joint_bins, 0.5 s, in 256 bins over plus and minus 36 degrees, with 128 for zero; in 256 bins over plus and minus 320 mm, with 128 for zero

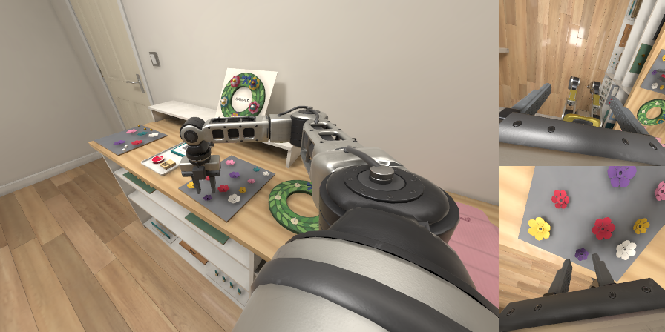R joints 77 64 -82 98 84 -87 86, 445 -342 55, 0 0 -100, -80 -60 0, 38. L joints 150 22 -120 83 -36 97 -130, 390 106 395, 0 0 -100, 0 -100 0, 110. Torso joints 376. Base. Head -56 35. Camera 89 -73 446, 46 -68 -57, -83 -56 0

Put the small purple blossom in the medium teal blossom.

117 124 125 121 123 141 125 89 128 128 128 128 128 128 128 255 128 128 128 128 128 128
